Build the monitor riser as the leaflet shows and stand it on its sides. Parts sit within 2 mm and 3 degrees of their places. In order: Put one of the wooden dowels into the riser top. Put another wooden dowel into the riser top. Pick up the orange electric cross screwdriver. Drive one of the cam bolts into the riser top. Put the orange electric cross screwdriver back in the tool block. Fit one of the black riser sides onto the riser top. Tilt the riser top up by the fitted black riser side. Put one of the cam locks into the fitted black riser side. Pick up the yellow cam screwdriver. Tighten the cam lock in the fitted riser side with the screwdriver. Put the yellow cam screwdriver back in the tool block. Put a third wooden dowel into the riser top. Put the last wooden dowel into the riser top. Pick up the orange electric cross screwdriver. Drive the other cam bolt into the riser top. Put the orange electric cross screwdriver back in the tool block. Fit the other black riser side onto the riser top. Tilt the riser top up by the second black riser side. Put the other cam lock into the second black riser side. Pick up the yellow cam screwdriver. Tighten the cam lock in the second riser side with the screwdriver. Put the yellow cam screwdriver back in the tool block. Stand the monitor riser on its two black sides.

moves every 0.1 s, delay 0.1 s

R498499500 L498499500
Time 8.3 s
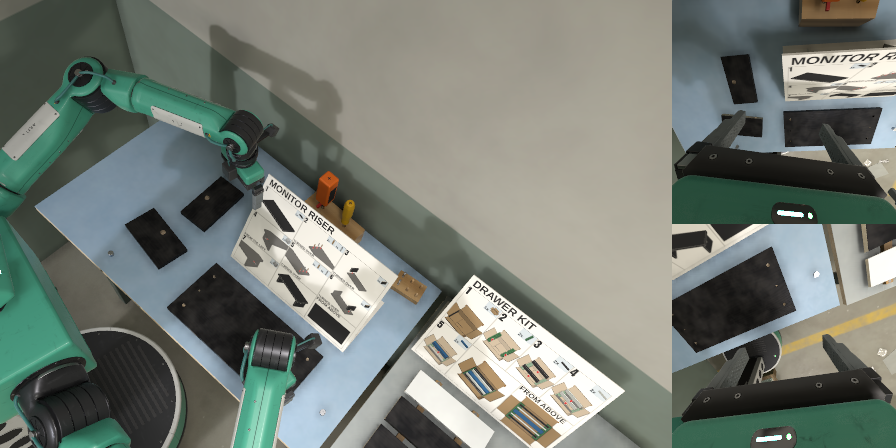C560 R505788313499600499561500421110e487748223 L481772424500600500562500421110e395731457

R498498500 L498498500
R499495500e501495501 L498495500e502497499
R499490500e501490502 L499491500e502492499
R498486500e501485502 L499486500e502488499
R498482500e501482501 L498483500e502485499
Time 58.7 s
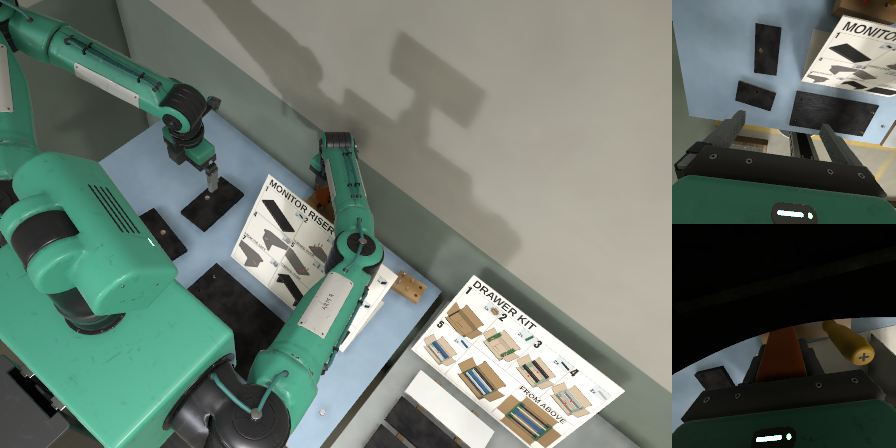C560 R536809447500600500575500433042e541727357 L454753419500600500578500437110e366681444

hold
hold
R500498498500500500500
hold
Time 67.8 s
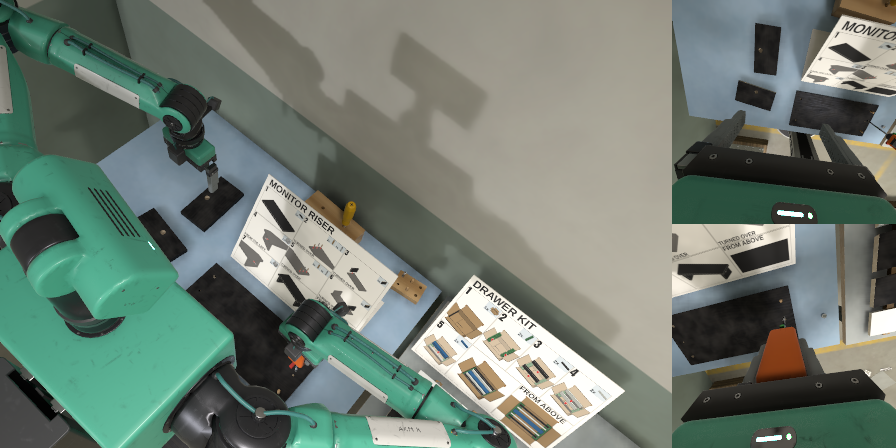C560 R521795329500600500574500433042e593725272 L454753419500600500578500437110e366681444

hold
R497500495
R495501491
R496503493
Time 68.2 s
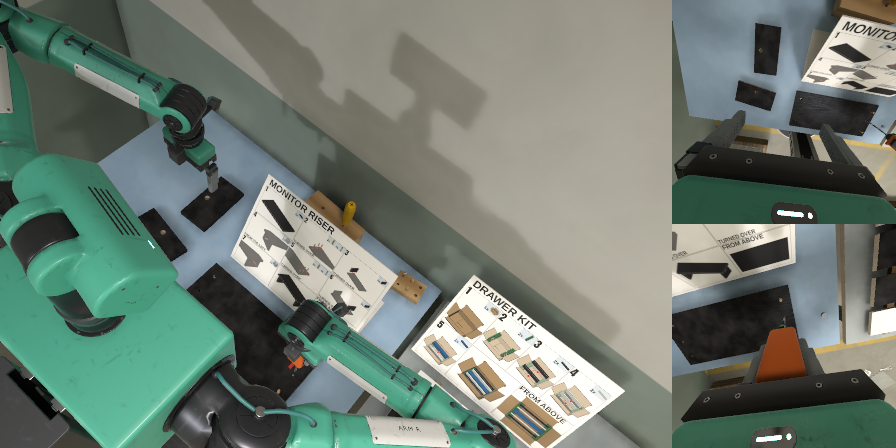C560 R521795328500600500574500433042e592725272 L454753419500600500578500437110e366681444

R498505497
R499505499
R500503500
R500502500
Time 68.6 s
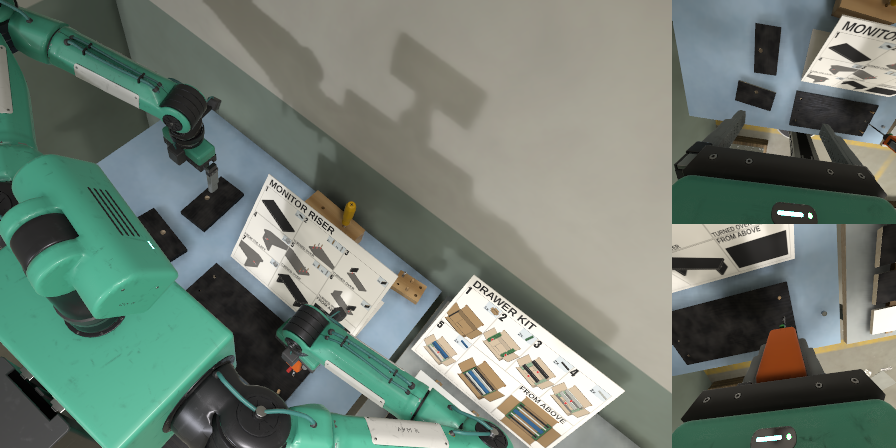C560 R520797327500600500574500433042e592726271 L454753419500600500578500437110e366681444

R499502499
hold
hold
hold
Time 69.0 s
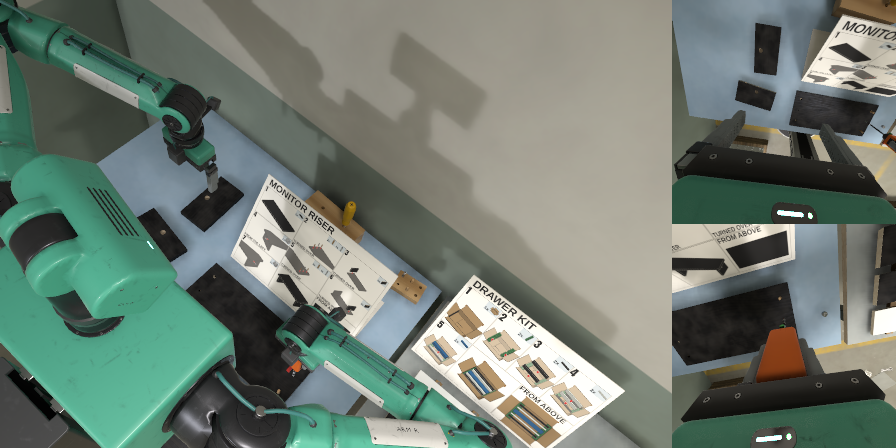C560 R520798327500600501575500433042e592727271 L454753419500600500578500437110e366681444

hold
hold
hold
R500497499
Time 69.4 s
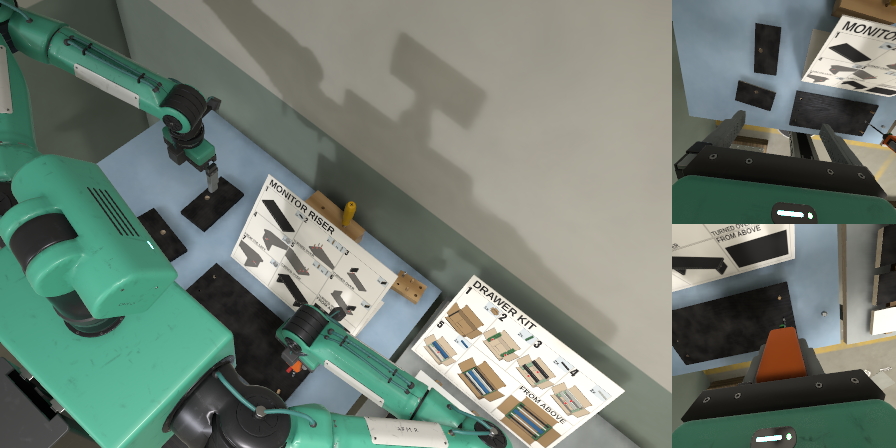C560 R520798327500600500575500434042e592727271 L454753419500600500578500437110e366681444

R500494499
R500494499
R500497499
R500501499
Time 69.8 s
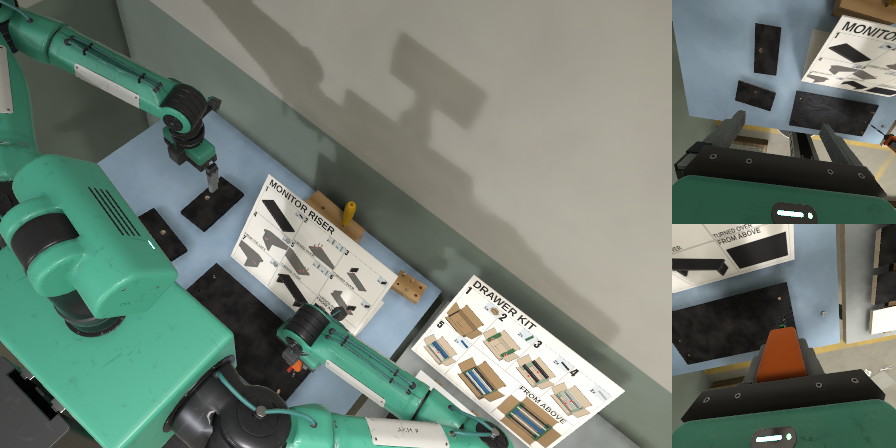C560 R520796327500600500574500433042e592726270 L454753419500600500578500437110e366681444

R500503499
R500503499
R500503498
R500503498
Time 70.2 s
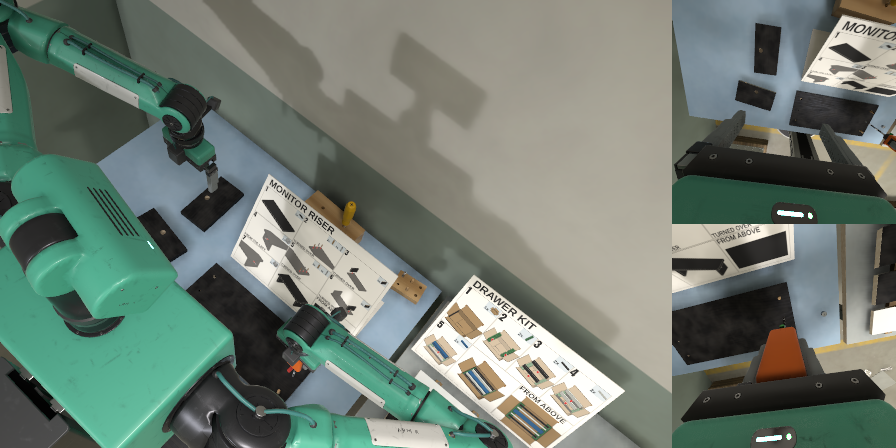C560 R520797327500600500574500433042e592726270 L454753419500600500578500437110e366681444

R500503499
hold
hold
hold
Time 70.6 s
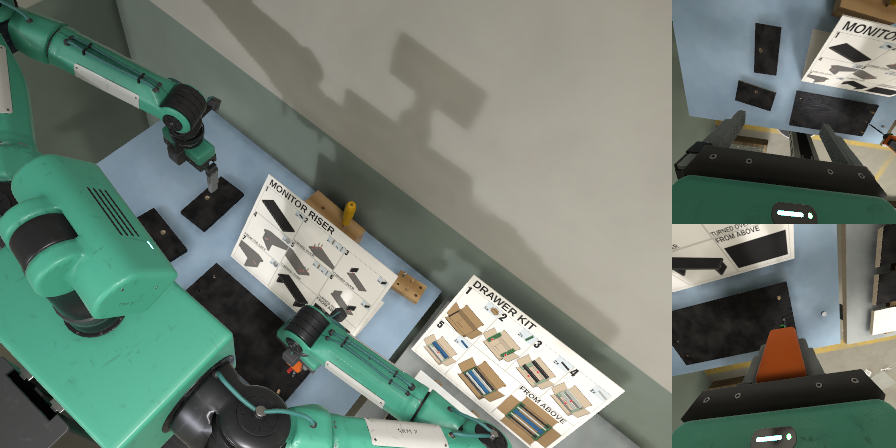C560 R520798327500600500575500433042e592727270 L454753419500600500578500437110e366681444

hold
R500497499
R500494499
R500494500
